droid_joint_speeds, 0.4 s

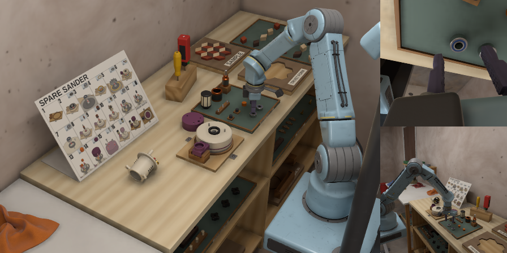R joints 54 36 28 110 -38 47 -52, 461 -260 880, 0 0 -100, 50 -86 0, 48. Torso joints 477. Base. Camera -183 1172 1948, 44 -67 -60, -84 -54 -1

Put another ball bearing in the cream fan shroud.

[0.01, 0.04, -0.03, -0.01, -0.01, -0.04, 0.00, 0.33, 0.000, 0.000, 0.000, 0.000]
